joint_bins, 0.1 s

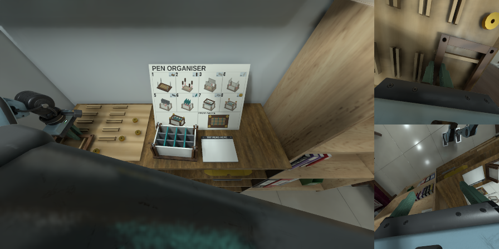R joints 18 120 29 130 -50 90 -132, 290 -321 359, 0 0 -100, 0 100 0, 110. L joints 71 95 -79 99 -91 64 -70, 316 593 29, -1 0 -100, -96 -27 1, 15. Torso joints 470. Base. Head 15 53. Camera 142 19 541, 58 15 -80, 26 -97 0

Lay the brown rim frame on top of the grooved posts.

128 128 128 128 128 128 128 255 129 130 131 132 128 132 131 0 128 128 128 128 128 128
